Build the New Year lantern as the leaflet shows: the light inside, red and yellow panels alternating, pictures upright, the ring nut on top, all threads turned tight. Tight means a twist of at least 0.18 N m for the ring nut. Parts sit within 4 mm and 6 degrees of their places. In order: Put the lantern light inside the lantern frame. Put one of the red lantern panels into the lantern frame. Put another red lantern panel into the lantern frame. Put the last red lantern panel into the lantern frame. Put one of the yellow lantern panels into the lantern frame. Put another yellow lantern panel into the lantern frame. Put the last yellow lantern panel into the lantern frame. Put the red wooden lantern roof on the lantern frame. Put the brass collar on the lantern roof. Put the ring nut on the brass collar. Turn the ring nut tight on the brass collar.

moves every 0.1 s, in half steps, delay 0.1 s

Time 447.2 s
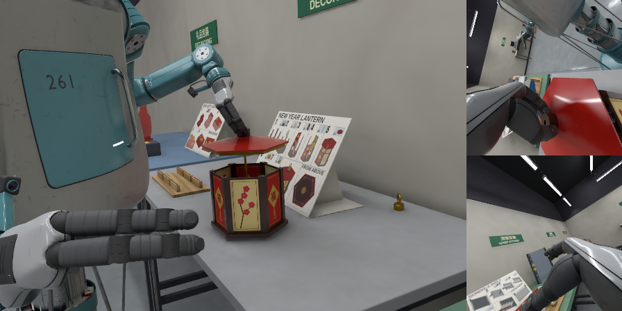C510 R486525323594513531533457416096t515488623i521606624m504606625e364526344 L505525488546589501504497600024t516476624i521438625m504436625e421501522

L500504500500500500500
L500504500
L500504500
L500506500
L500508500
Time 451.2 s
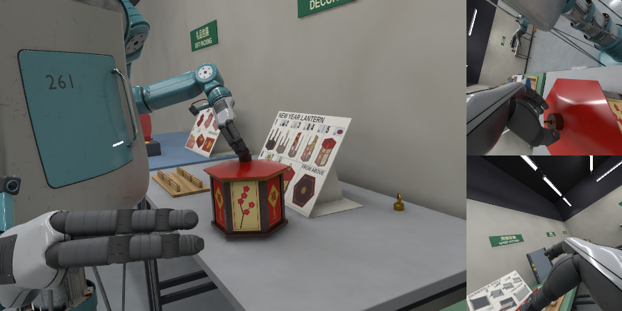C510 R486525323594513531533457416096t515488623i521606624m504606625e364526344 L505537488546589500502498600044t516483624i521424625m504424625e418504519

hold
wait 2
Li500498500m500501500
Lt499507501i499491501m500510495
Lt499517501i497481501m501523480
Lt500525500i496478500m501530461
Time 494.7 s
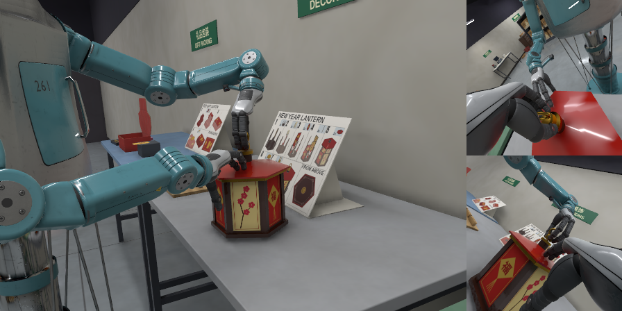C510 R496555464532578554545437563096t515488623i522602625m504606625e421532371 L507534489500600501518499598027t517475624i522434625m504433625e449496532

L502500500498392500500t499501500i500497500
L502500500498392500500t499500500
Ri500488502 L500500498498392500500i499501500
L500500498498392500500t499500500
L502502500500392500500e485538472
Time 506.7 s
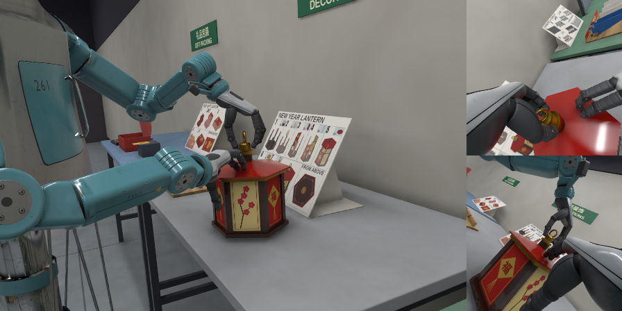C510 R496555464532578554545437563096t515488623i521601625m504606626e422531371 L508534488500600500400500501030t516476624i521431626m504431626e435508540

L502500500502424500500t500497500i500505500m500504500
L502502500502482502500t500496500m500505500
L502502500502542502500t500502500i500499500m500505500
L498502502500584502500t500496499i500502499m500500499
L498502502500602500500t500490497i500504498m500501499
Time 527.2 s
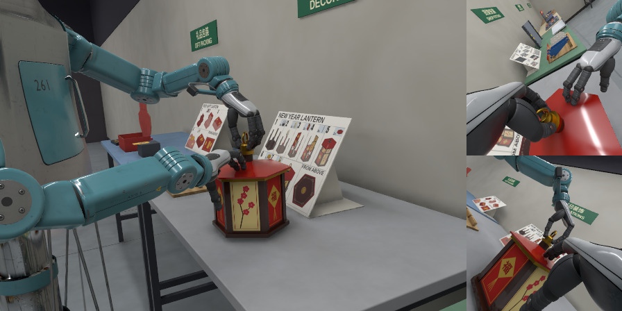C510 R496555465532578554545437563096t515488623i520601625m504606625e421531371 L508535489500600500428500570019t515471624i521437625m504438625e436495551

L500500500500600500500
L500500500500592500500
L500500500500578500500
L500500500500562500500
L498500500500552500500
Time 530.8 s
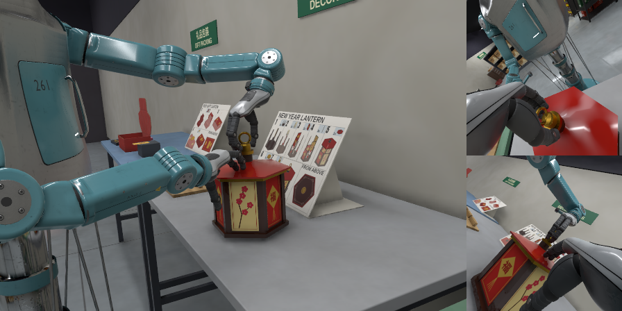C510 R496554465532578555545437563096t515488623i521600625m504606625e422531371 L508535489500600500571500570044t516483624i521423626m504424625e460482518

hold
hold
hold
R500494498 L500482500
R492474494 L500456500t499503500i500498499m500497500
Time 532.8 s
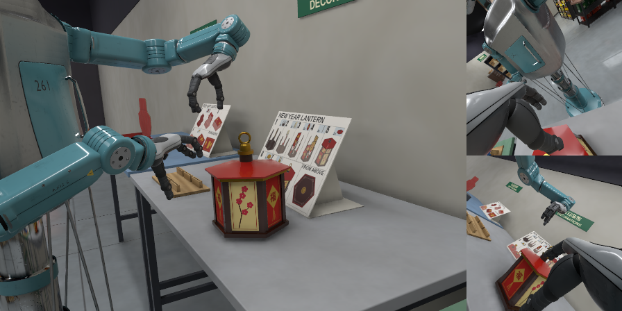C510 R471542452531579553546439565096t515488623i521602626m504606625e398535361 L485510504500600500571500570070t515496624i521411625m504411625e445472551

hold
hold
hold
hold
hold
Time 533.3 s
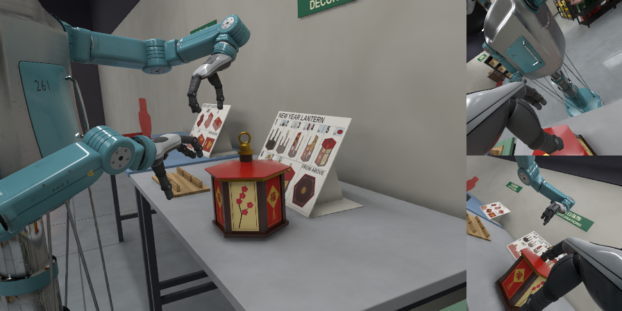C510 R471542452531579553546439565096t515488623i521602626m504606625e398535361 L485510504500600500571500570070t515496624i521411625m504411625e445472551

done
